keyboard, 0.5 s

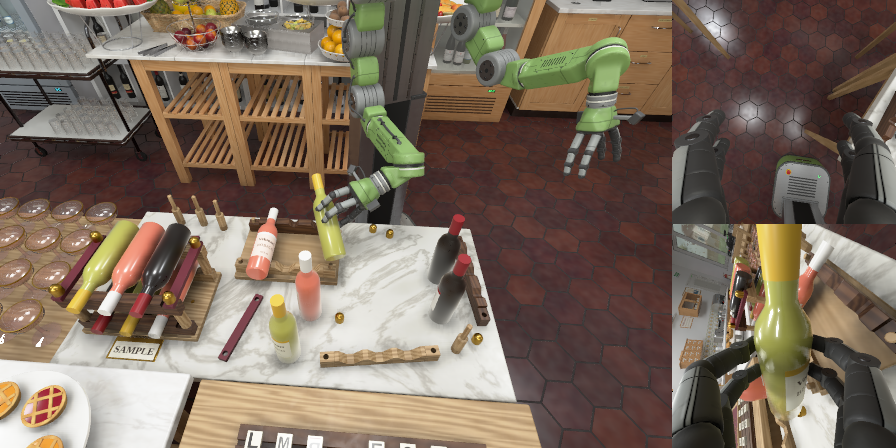R -21 646 637, -84 45 -31, 29 84 45, 50, tips 19 -33 145, 18 33 146, -18 33 146, -18 -33 146. L 680 542 733, 19 92 -36, -87 -1 -49, 126, tips 18 74 147, 18 -74 147, -18 -74 147, -18 74 147. Base. Camera 809, 0 73 69, 100 0 0

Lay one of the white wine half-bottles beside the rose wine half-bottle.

R> a70 f14 s5 k11 e12 l12 x15
